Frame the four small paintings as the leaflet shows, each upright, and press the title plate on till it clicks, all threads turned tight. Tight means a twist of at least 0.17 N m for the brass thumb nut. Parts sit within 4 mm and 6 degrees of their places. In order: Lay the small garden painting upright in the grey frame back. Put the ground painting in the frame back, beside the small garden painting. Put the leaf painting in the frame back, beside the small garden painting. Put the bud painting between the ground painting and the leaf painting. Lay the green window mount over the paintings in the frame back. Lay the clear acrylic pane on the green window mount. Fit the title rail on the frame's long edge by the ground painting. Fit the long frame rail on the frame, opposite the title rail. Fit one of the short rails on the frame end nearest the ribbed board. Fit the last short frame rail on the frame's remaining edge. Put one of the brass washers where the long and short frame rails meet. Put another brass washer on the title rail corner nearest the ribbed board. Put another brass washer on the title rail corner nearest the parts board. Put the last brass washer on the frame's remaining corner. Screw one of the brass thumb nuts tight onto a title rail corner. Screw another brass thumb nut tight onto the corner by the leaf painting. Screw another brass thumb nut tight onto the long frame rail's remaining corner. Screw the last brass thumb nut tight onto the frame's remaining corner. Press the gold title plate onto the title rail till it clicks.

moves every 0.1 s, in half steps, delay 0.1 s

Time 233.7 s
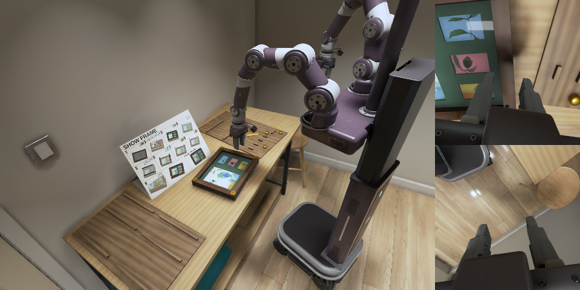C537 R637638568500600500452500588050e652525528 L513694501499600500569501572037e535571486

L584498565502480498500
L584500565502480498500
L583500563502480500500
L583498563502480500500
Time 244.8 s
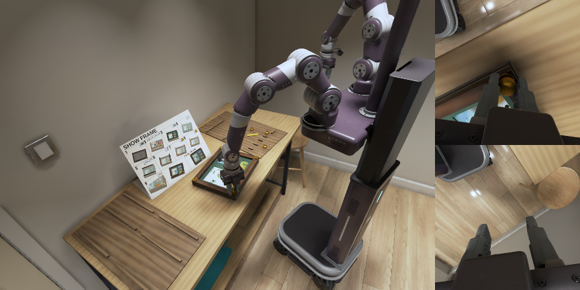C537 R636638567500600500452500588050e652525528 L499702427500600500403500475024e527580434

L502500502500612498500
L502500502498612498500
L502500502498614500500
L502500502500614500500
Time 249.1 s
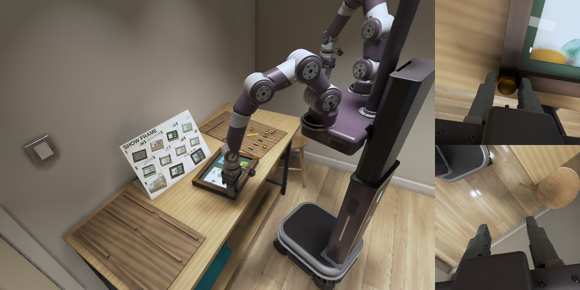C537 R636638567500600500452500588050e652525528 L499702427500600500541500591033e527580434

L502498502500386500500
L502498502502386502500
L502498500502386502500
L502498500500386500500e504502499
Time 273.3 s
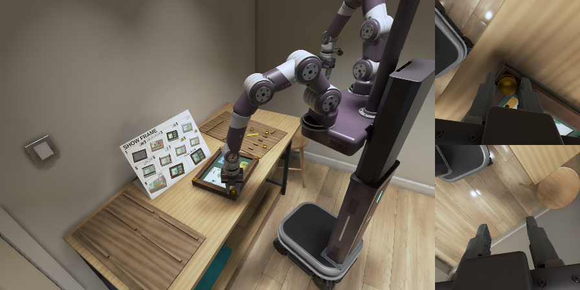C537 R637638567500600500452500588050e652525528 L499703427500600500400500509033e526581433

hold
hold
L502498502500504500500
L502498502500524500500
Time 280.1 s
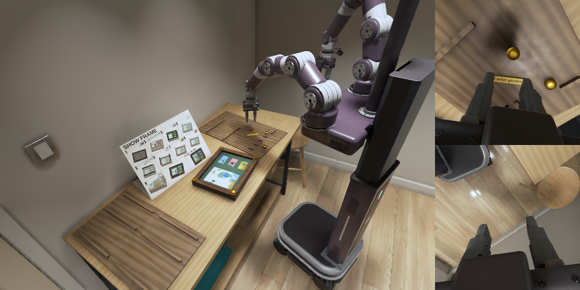C537 R637638568500600500452500588050e652525528 L534693564500600499600500500037e557591513

L509548527
L503544508e499542508
Re500502498 L500532500e497524507
L500516498502498500500
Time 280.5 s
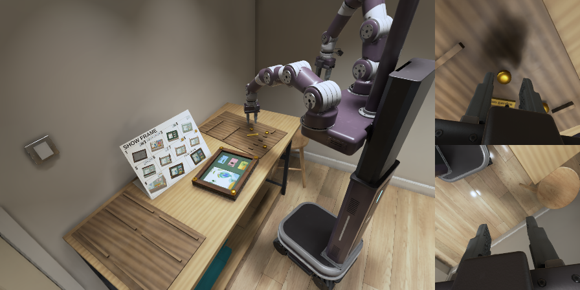C537 R637638568500600500452500588050e652525528 L536702570500600499600500505037e558604517

hold
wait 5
L499498496
hold
L499498496
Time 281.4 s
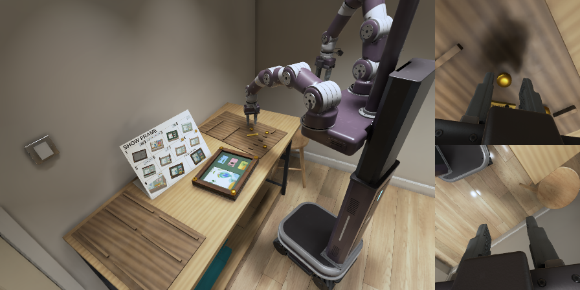C537 R637638568500600500452500588050e652525528 L536703570500600500600500506037e558605518

hold
hold
Re494490515 L500510486
L498522478
L497530482
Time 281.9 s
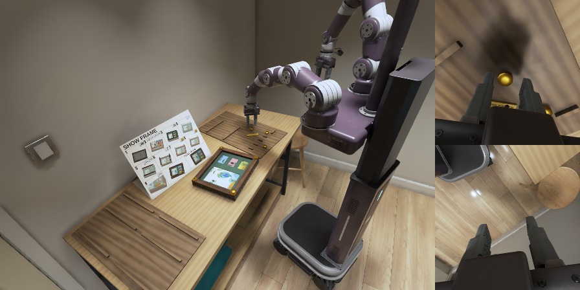C537 R637638568500600500452500588050e651524529 L536705568500600500600500506037e558605517

L498534490
L499524496
L501518496
L502510498
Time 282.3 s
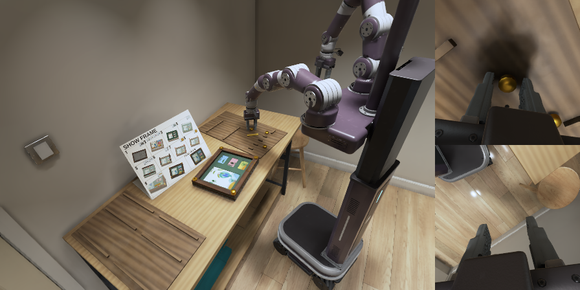C537 R637638568500600500452500588050e651524529 L535712566500600500600500506037e557610516

hold
L500498498
hold
L500498498500502500478
hold
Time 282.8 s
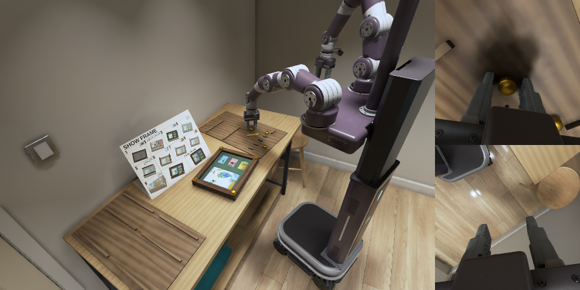C537 R637638568500600500452500588050e651524529 L535713566500600500600500506037e557612516

hold
hold
L502494498
L502478498
L499456496500498500500
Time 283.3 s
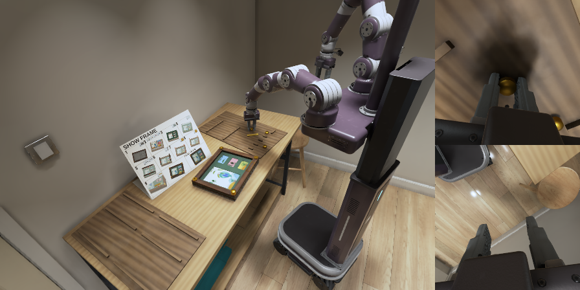C537 R637638568500600500452500588050e651524529 L535712566500600500600500505024e557611516

L495432493500490500500
L491420485500478500500
L482438475500456500500
L472466464498434498500
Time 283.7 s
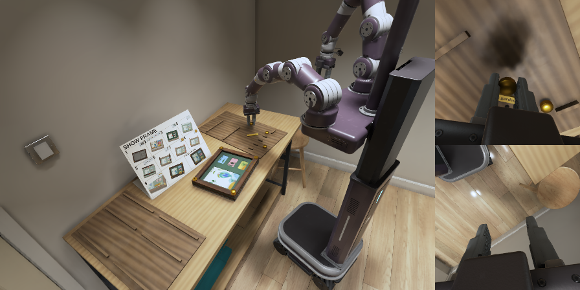C537 R637638568500600500452500588050e651524530 L534702566500600501599500510024e557597516

L467486459498426498500
L467496459500424500500
L465498459500424500500
L467496459500426500500
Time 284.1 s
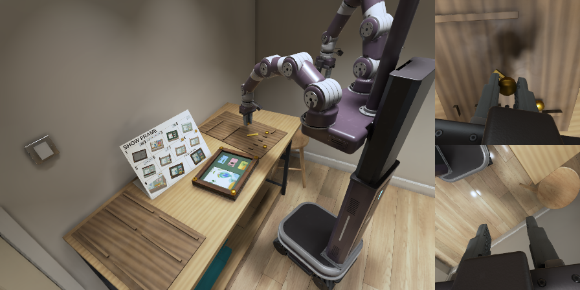C537 R637638568500600500452500588050e651524530 L528695557500600500578500563024e552590512

L469496459500426500500
L469498459500426500500
L467498461500424500500
L467498461500424500500
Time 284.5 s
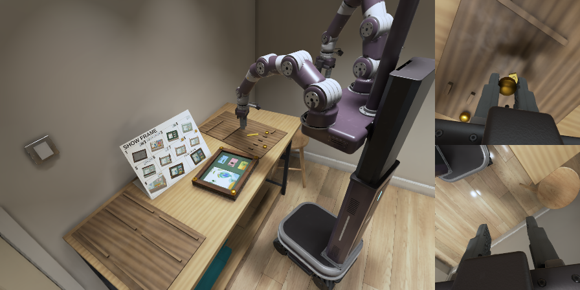C537 R637638568500600500452500588050e651524530 L520695548500600500531500595024e547587508

L467498461500426500500
L467498461500426500500
L469498459500426500500
L469498459500426500500
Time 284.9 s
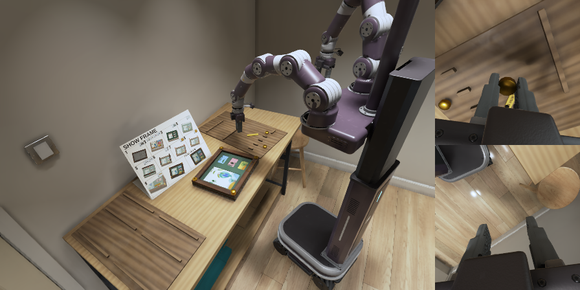C537 R637638568500600500452500588050e651524530 L513695540500600500473500596024e542586503

L467498461500424500500
L467498461500424500500
L469498460500426500500
L469498460500426500500
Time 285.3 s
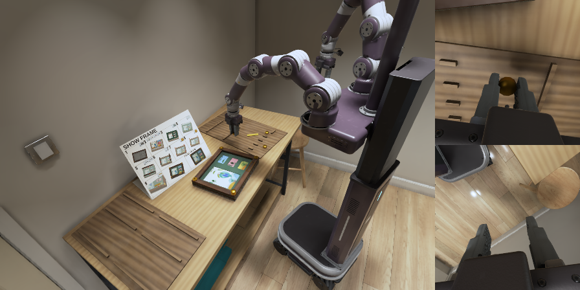C537 R637638568500600500452500588050e651524530 L505695531501600500424500565024e537585499

L469498460500426502500
L469498459500426502500
L469498460500426500500
L468498463500426500500
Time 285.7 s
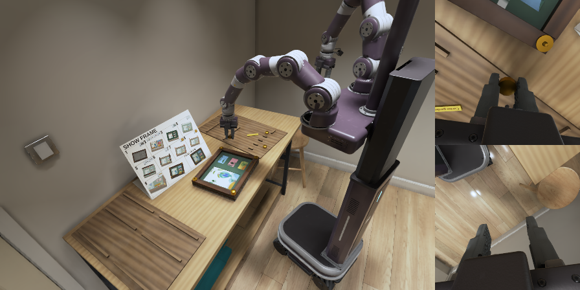C537 R637638568500600500452500588050e651524530 L498695523500600500401500514024e533584493

L468498463500428500500
L471498462500432500500
L476502467498442500500
L482504475498454500500
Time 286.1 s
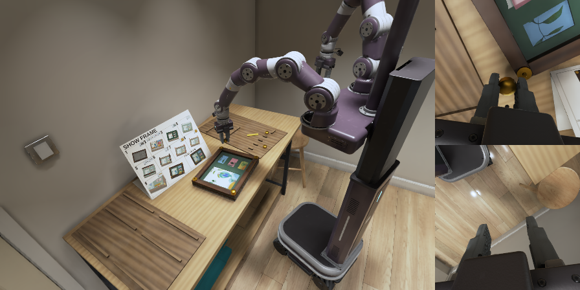C537 R637638568500600500452500588050e651524530 L492695516501600501406501465024e528585488

L487508484500468502500
L494510491500480502500
L499506494
L500500498500498500500
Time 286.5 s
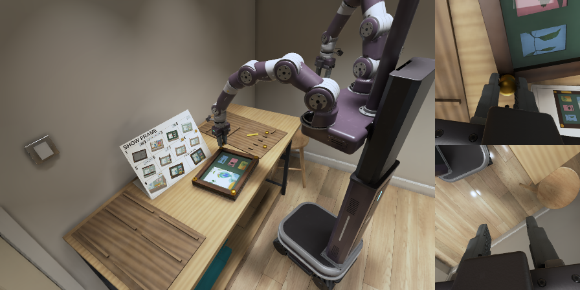C537 R637638568500600500452500588050e651524530 L488698511500600500423500436024e526587486

hold
hold
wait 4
L504496499
hold
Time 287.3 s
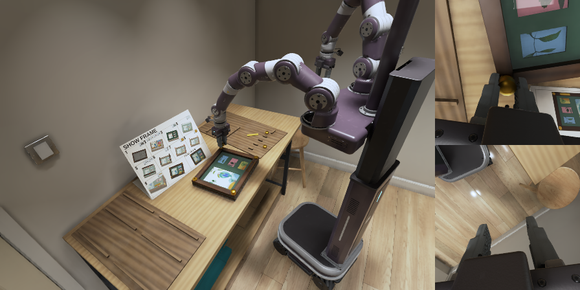C537 R637638568500600500452500588050e651524530 L488698511500600500423500436024e526587486

L502498500
hold
hold
L498500500
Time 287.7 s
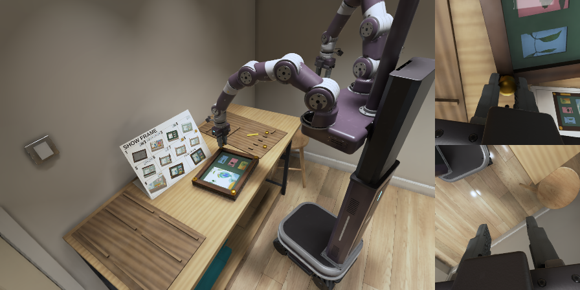C537 R637638568500600500452500588050e651524530 L488698511500600500423500436024e526587486

L496504503
L495504505
L495504505
L495506505
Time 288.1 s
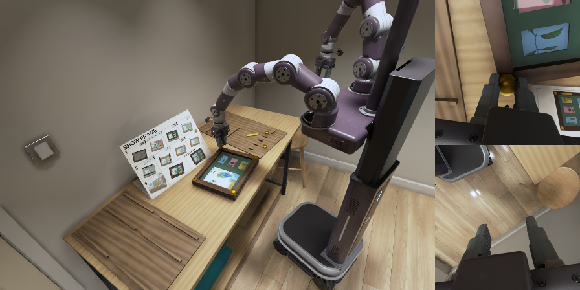C537 R637638568500600500452500588050e651524530 L487699512500600500423500436024e526589487

L497506505
L498508502
L498508500
L502508500
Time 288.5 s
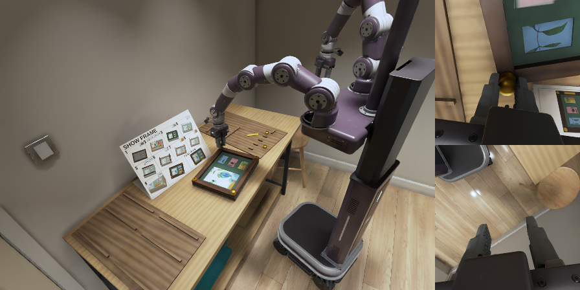C537 R637638568500600500452500588050e651524530 L486701513500600500423500436024e525591487

L502508500
L502504500
L502498500
hold
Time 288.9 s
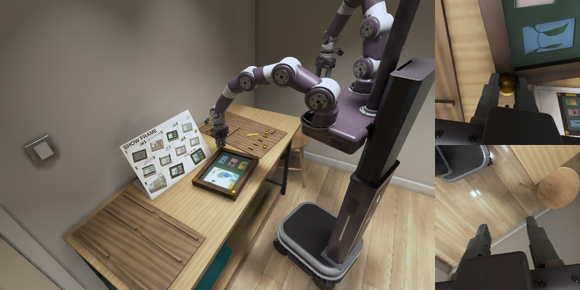C537 R637638567500600500452500588050e651524530 L486702513500600500423500436024e525593487

hold
hold
hold
hold
hold
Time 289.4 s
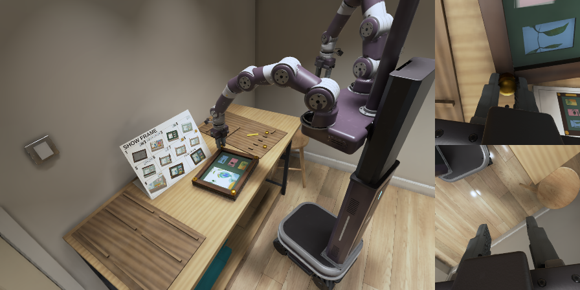C537 R637638567500600500452500588050e651524530 L486702513500600500423500436024e525593487

L502498500500504500500
L502500500500524500500
L502500500500550500500
L502500500500580500500
L502500500500602500500
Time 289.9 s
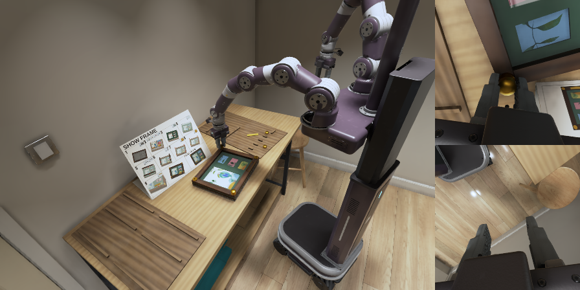C537 R637638567500600500452500588050e651524530 L486702513500600500412500452024e525593487

L502500500500610500500
L502500500500614502500
L502500500500614502500
L502500500498612500500
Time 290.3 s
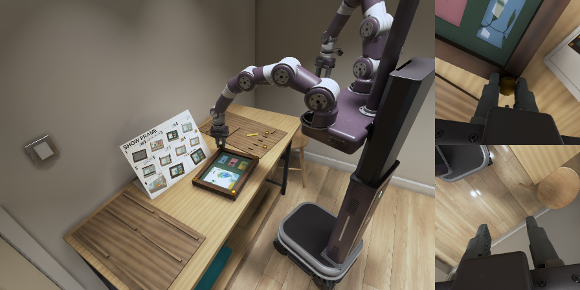C537 R637638567500600500452500588050e651524530 L486702513500600500405500532024e525593487

L502500500498612500500
L502500498500614500500
L502500498500614500500
L502500498498614500500
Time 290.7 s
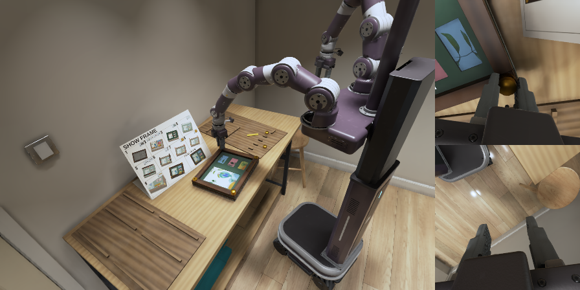C537 R637638568500600500452500588050e651524530 L486702513500600500463500593024e525592487

L502500498498614500500
L502500498500612500500
L502500498498612500500
L502500498498614502500
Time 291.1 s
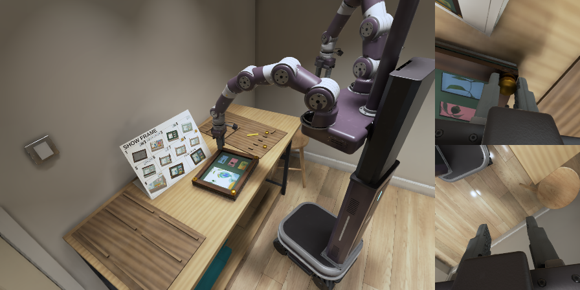C537 R637638568500600500452500588050e651524530 L486702513500600500548500588024e525592487

L502500498500614502500
L502500498498614500500
L502500498498614500500
L502500498498612502500
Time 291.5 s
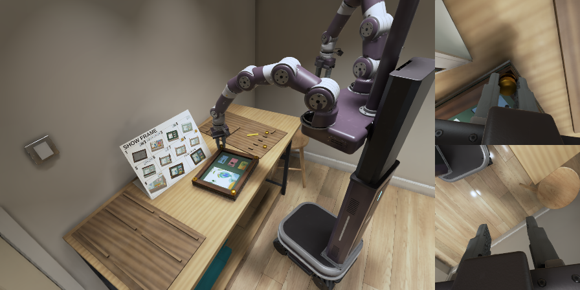C537 R637638568500600500452500588050e651524530 L486702513500600500598500519024e525592487

L500500498498612502500
L500500498498614500500
L500500498500614500500
L500500498500612502500
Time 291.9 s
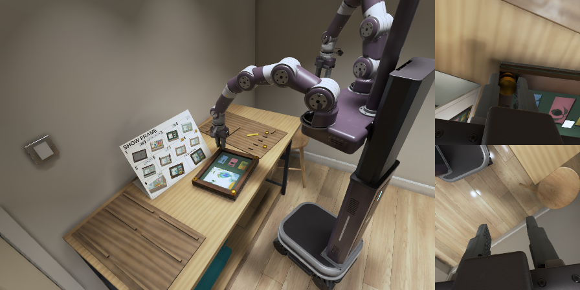C537 R637638568500600500452500588050e651524530 L486702513500600500578500437024e525593488

L500500498500612502500
L500500498500610500500
L500500498500594500500
L500498498500572502500
